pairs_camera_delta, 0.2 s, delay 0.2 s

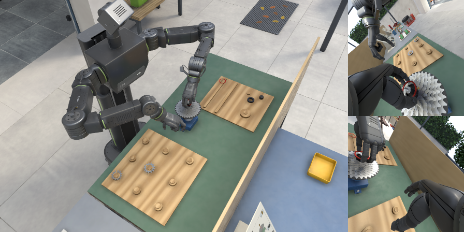R -2 55 1299, 5 62 78, 100 0 -6, 68, tips 13 -1 104, 20 79 105, 5 79 105, -8 33 56, -17 33 50. L 69 -71 1442, 6 63 78, 40 -73 56, 37, tips 14 -14 105, 20 -63 105, 5 -63 105, -8 -35 51, -18 -34 46. Base. Camera 1259, -4 -62 -78

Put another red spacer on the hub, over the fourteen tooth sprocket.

R: position x=+0 y=+0 z=+0 grip=+1 thumb thumb_x=+0 thumb_y=+1 thumb_z=+0 index index_x=+0 index_y=+0 index_z=+0 middle middle_x=+0 middle_y=+0 middle_z=+0 ring ring_x=+0 ring_y=+0 ring_z=+0 little little_x=+0 little_y=+0 little_z=+0 | L: position x=+1 y=+2 z=+3 rotation rx=-0.7 ry=+0.1 rz=-0.1 grip=-15 thumb thumb_x=-1 thumb_y=-4 thumb_z=-1 index index_x=+0 index_y=+3 index_z=-1 middle middle_x=+0 middle_y=+2 middle_z=-1 ring ring_x=+0 ring_y=+0 ring_z=+0 little little_x=+0 little_y=+0 little_z=+0
